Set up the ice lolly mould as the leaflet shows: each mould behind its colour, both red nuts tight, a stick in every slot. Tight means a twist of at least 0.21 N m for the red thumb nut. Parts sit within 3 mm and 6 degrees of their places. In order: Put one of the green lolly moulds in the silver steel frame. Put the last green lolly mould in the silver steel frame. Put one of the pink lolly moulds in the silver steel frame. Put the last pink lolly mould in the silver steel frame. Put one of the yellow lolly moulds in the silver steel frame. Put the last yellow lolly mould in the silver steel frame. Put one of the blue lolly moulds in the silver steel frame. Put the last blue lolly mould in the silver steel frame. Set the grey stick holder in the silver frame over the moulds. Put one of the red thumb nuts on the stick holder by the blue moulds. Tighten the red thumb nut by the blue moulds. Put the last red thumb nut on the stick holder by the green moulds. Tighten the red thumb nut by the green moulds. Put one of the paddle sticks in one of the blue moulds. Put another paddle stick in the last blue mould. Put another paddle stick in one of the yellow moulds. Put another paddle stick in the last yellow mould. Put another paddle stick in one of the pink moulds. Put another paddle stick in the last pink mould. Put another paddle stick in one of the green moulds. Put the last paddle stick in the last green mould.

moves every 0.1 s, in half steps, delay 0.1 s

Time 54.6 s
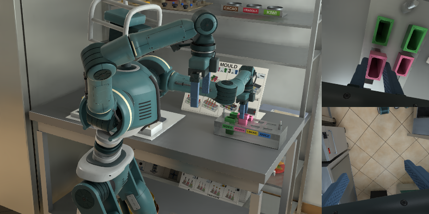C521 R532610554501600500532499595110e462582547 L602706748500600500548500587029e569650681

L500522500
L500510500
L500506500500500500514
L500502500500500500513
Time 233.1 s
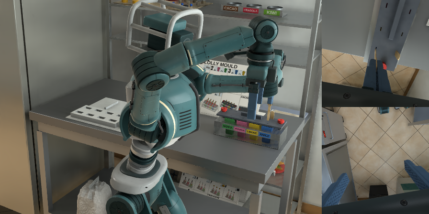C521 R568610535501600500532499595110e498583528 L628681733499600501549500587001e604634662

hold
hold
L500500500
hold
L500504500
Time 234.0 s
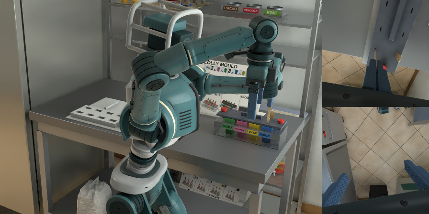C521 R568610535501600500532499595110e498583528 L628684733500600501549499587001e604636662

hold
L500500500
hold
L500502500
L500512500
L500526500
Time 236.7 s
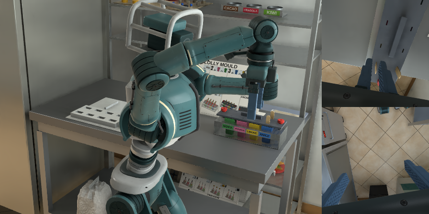C521 R568610535501600500532499595110e498583528 L615686737500600501549499587014e604637662

L393500528
L392500530
L393502528
L393502528
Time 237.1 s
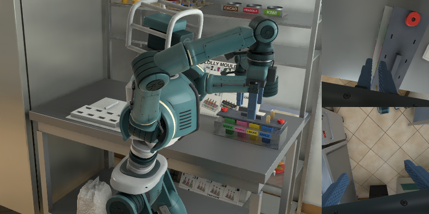C521 R568610535501600500532499595110e498583528 L589686744500600501549500587014e607636671

L395500529
L394500531
L392500530
L393502528
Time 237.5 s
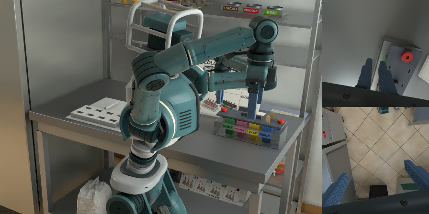C521 R568610535501600500532499595110e498583528 L570686749500600500549500587014e608634682

L393502528
L395500529
L395500529
L393500528
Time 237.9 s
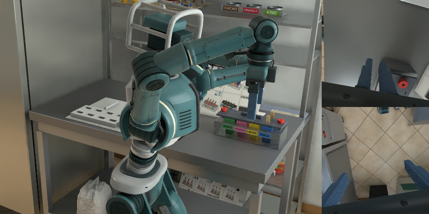C521 R568610535501600501532499595110e498583528 L547686755499600500549500587014e605631703

L392500530
L393500528
L393502528
L393502528
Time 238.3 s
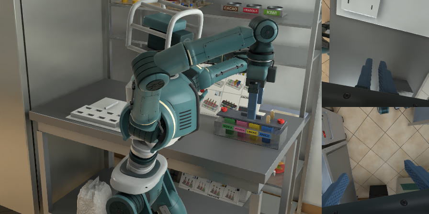C521 R568610535501600501532499595110e498583528 L525686761499600500549501587014e595630727

L394500531
L394500531
L396506528
L402516524
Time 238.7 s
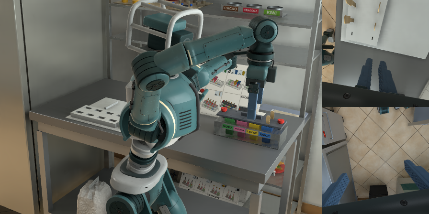C521 R568610535501600501532499595110e498583528 L503686767499600499549501587014e578633747

L430536518
L462550512
L487546504
L497530501
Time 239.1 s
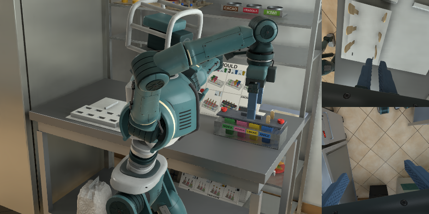C521 R568610535501600501532499595110e498583528 L490694771499600499549501587014e564637756

L502514501
hold
hold
hold
L500514500
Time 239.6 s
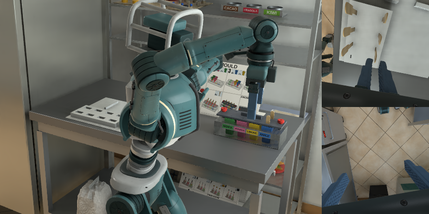C521 R568610535501600500532499595110e498583528 L490697771499600500549501587014e564637756

L500528500
L500542500
L500546500
L500538500
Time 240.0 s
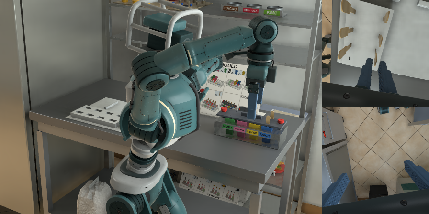C521 R568610535501600500532499595110e498583528 L490703771499600500549501587014e563637756

L498524499
L500510500
L500504500
hold
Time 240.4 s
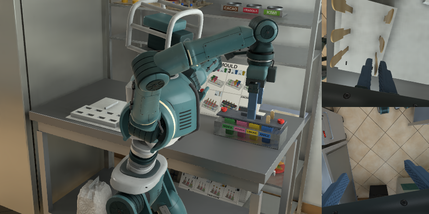C521 R568610535501600500532499595110e498583528 L490708771499600500549501587014e562638757

L500500500500500500486
hold
L500500500
hold
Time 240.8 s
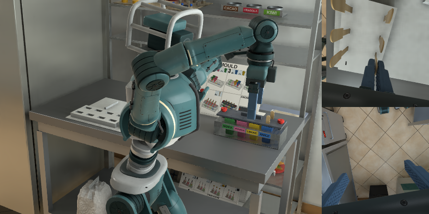C521 R568610535501600500532499595110e498583528 L490708771499600500549501587001e562638757

hold
hold
L500484500
L500462500
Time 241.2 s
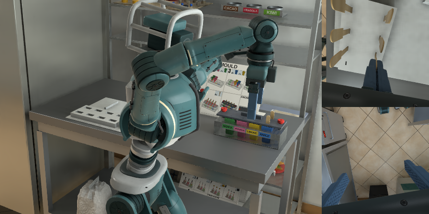C521 R568610535501600500532499595110e498583528 L490708771499600500549501587001e562638757

L502428501
L507404499
L523394498
L545400496
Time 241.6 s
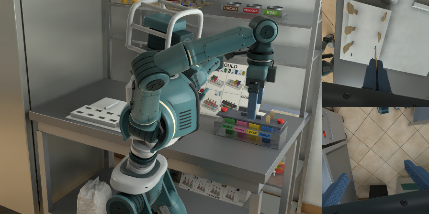C521 R568610535501600500532499595110e498583528 L491692771499600500549501587001e564637755

L572420492
L594446488e576486449
L608470486e586490434
L613488486
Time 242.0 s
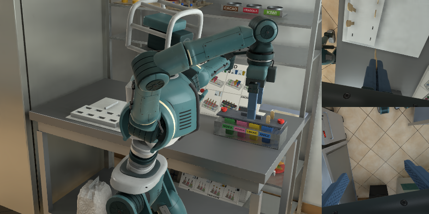C521 R568610535501600500532499595110e498582528 L507677769499600500549500587001e576634748

L616498485
L616500485
L616500485
L616500485e556492400
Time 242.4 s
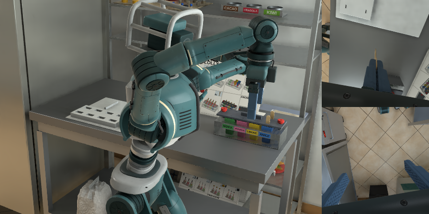C521 R568610535501600500532499595110e498583528 L531676766498600500549501587001e594632730

L613500486e546482398
L613498486
L616498485
L617498486
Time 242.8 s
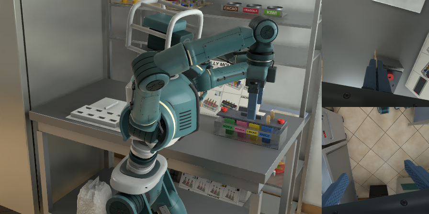C521 R568610535501600500532499595110e498583528 L555676763499600500549500587001e604631709

L615500487e514494420
L615500487e507480425
L616500485
L615498487
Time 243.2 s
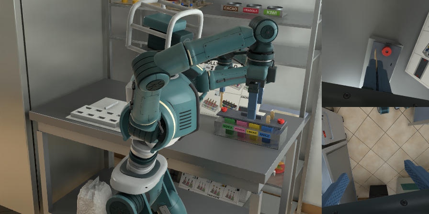C521 R568610535501600500532499595110e498583528 L580676760499600500549500587001e607630692

L615500487
L615500487
L613500486
L610500487
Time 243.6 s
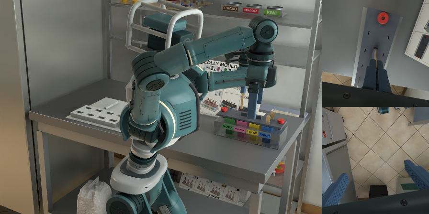C521 R568610535501600500532499595110e498583528 L607676757499600501549500587001e607632682

L593510489
L572522492
L540528496
L516524499
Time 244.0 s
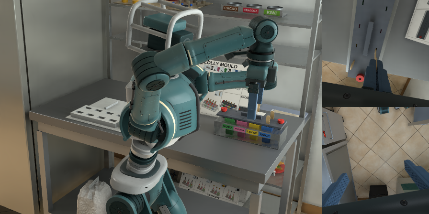C521 R568610535501600500532499595110e498583528 L622679755499600501549500587001e608633681

L502514501
hold
hold
L500500500
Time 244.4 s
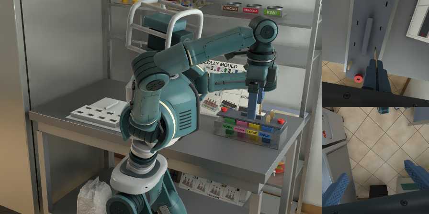C521 R568610535501600500532499595110e498583528 L623682755499600501549500587001e608635681

L500502500
L499506502
L499510502
L499514502
L497516501
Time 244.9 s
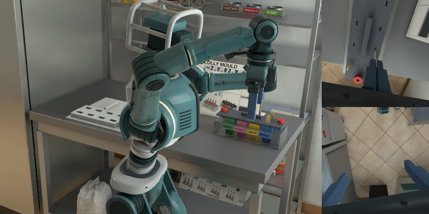C521 R568610535501600500532499595110e498583528 L623683755500600501549500587001e608635681

hold
L500504500
L500502500502500501500
hold
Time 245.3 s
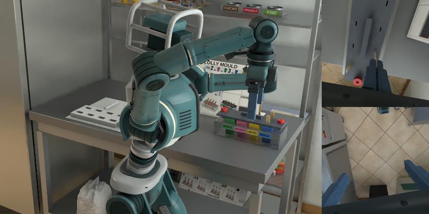C521 R568610535501600500532499595110e498583528 L622685755500600501549500587001e608636681

L500502500
L499512502
L499526502
L499546502
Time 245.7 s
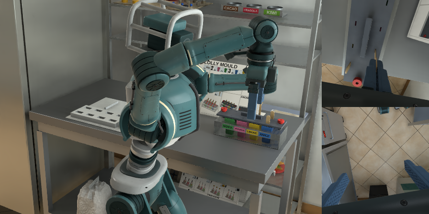C521 R568610535501600500532499595110e498583528 L623687755500600501549499587001e608637681

L499562502
L499562502
L499552502
L499534502
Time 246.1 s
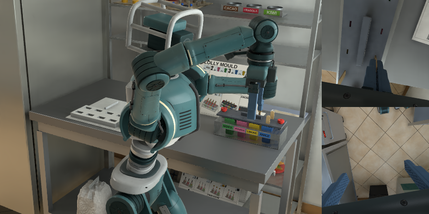C521 R568610535501600500532499595110e498583528 L622698755499600501549500587001e608643681

L499520502
L499512502
L499506502500500500514
L499502502500500500513
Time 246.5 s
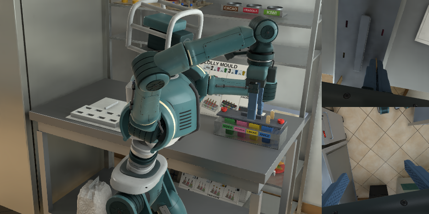C521 R568610535501600500532499595110e498583528 L622702755500600501549499587004e608645681

L500500500
hold
hold
hold
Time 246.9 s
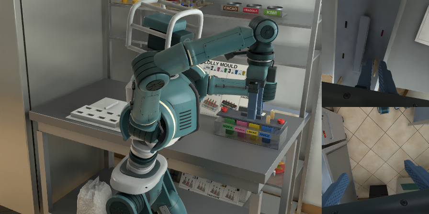C521 R568610535501600500532499595110e498583528 L622703755500600501549499587014e608645681

L500484500
L498466499
L480448499
L458444499
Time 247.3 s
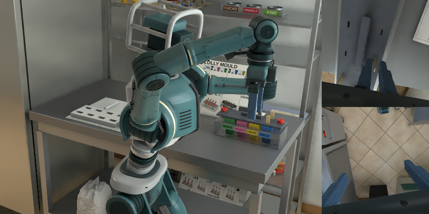C521 R568610535501600500532499595110e498583528 L622698755500600501549499587014e608644681

L428460501
L401486501
L390500500
L387502501
